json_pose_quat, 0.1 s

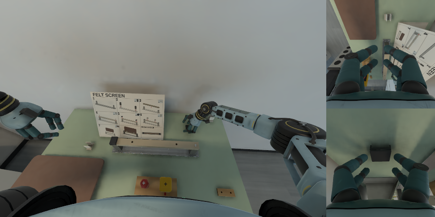R 501 -134 33, -1 38 -93, -100 0 1, 54, tips 18 -35 130, 19 36 131, -19 36 131, -19 -35 131. L 299 430 309, 0 -18 -98, 100 0 0, 12, tips 19 14 131, 19 -14 131, -19 -14 131, -19 14 131. Base. Camera 129 5 681, 63 3 -78, 5 -100 0
{"right": {"position": [0.501, -0.134, 0.033], "rotation": [0.134, -0.694, 0.694, 0.138], "gripper": 0.054, "thumb": [0.018, -0.035, 0.130], "index": [0.019, 0.036, 0.131], "middle": [-0.019, 0.036, 0.131], "ring": [-0.019, -0.035, 0.131]}, "left": {"position": [0.299, 0.430, 0.309], "rotation": [0.065, 0.705, 0.703, -0.062], "gripper": 0.012, "thumb": [0.019, 0.014, 0.131], "index": [0.019, -0.014, 0.131], "middle": [-0.019, -0.014, 0.131], "ring": [-0.019, 0.014, 0.131]}, "base": [0.000, 0.000, 0.000]}

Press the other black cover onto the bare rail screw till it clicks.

{"right": {"position": [0.501, -0.135, 0.026], "rotation": [0.137, -0.695, 0.693, 0.135]}, "left": {"thumb": [0.019, 0.015, 0.131], "index": [0.019, -0.015, 0.131]}}
